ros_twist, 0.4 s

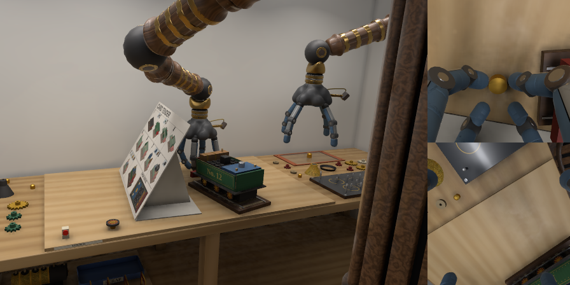R 568 -202 198, 0 0 -100, -24 97 0, 195, tips 0 -107 179, 107 0 179, 0 107 179, -107 0 179. L 758 134 53, -1 0 -100, -57 -82 0, 42, tips 0 31 179, 31 0 179, 0 -31 179, -31 0 179. Base. Camera -449 611 479, 88 -39 -25, -40 -92 5

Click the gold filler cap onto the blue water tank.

right_twist: {linear: {x: 0.000, y: 0.000, z: 0.000}, angular: {x: 0.00, y: 0.00, z: 0.00}}
right_gripper: {position: 0.195}
right_thumb: {thumb_x: 0.000, thumb_y: 0.000, thumb_z: 0.000}
right_index: {index_x: 0.000, index_y: 0.000, index_z: 0.000}
right_middle: {middle_x: 0.000, middle_y: 0.000, middle_z: 0.000}
right_ring: {ring_x: 0.000, ring_y: 0.000, ring_z: 0.000}
left_twist: {linear: {x: 0.001, y: -0.001, z: -0.060}, angular: {x: 0.00, y: -0.01, z: 0.00}}
left_gripper: {position: 0.042}
left_thumb: {thumb_x: 0.000, thumb_y: 0.000, thumb_z: 0.000}
left_index: {index_x: 0.000, index_y: 0.000, index_z: 0.000}
left_middle: {middle_x: 0.000, middle_y: 0.000, middle_z: 0.000}
left_ring: {ring_x: 0.000, ring_y: 0.000, ring_z: 0.000}
cmd_vel: {linear: {x: 0.000, y: 0.000}, angular: {z: 0.000}}
